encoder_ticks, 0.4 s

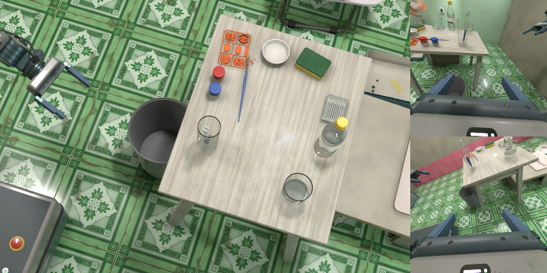R joints 47 0 22 57 -82 87, 701 -61 659, -6 83 -55, 97 -9 -24, 110. L joints -48 40 96 12 22 -156, 288 440 625, 89 -24 -38, -23 -97 9, 110. Torso joints 688. Camera 782 -108 2194, -7 33 -94, 95 30 4
2583,2044,2297,2699,1118,3037,110,1501,2501,3145,2181,2301,277,110,688

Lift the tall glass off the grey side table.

2588,2044,2284,2700,1122,3031,110,1503,2499,3143,2176,2301,281,110,642
